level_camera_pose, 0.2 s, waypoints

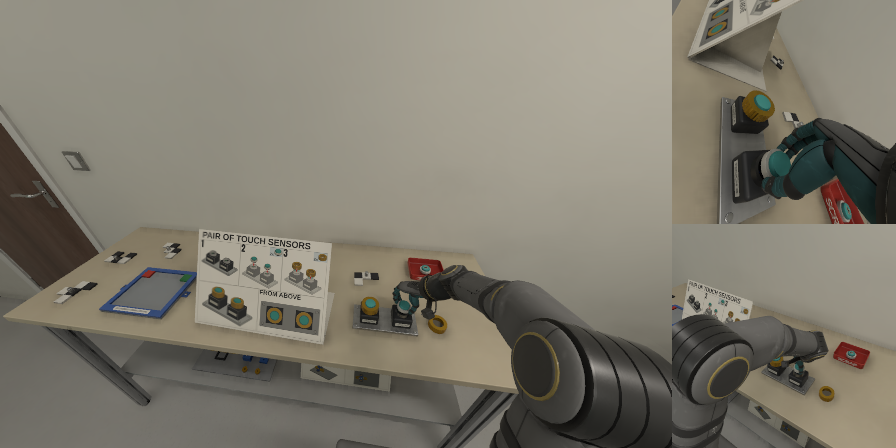R 206 576 431, 0 100 0, -58 0 81, 34, tips 12 15 104, 18 62 106, 3 61 105. Base. Camera 660, 0 55 84, 100 0 0
R551644358500600500442500581034t500500500i500500500m500500500 B500500500

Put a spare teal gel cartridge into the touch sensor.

R551645358500600500442500581019t501512498i499492499m500495499
